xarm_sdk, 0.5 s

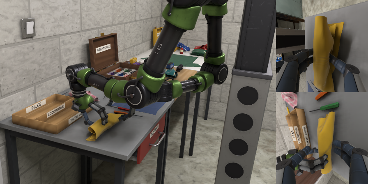R 396 4 889, 66 1 -75, -75 0 -66, 60, tips 0 -39 146, 12 38 147, -12 38 147. L 438 73 842, -71 -1 -71, 71 0 -71, 24, tips 0 19 145, 12 -23 147, -12 -21 147. Base. Camera -102 1063 1381, 34 -88 -33, -93 -37 5
right.set_servo_cartesian([395.6, 3.8, 888.8, -138.3, 0.1, -89.6])
right.set_gripper_position(404)
right.move_thumb(0.0, -39.1, 145.5)
right.move_index(11.5, 37.7, 146.8)
right.move_middle(-11.5, 38.1, 146.7)
left.set_servo_cartesian([438.4, 72.8, 842.4, -135.1, 0.1, 90.3])
left.set_gripper_position(164)
left.move_thumb(0.0, 19.5, 145.2)
left.move_index(11.5, -22.8, 146.8)
left.move_middle(-11.5, -21.0, 146.5)
base.move(0.0, 0.0, 0.0)

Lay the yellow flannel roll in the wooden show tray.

right.set_servo_cartesian([394.1, 20.7, 883.6, -135.0, 0.0, -89.6])
right.set_gripper_position(407)
right.move_thumb(0.0, -38.6, 145.5)
right.move_index(11.5, 37.5, 146.8)
right.move_middle(-11.5, 37.8, 146.7)
left.set_servo_cartesian([438.0, 72.8, 842.9, -135.2, 0.1, 90.3])
left.set_gripper_position(64)
left.move_thumb(0.0, 2.3, 138.0)
left.move_index(11.5, -9.0, 142.4)
left.move_middle(-11.5, -7.8, 142.2)
base.move(0.1, 0.0, 0.0)
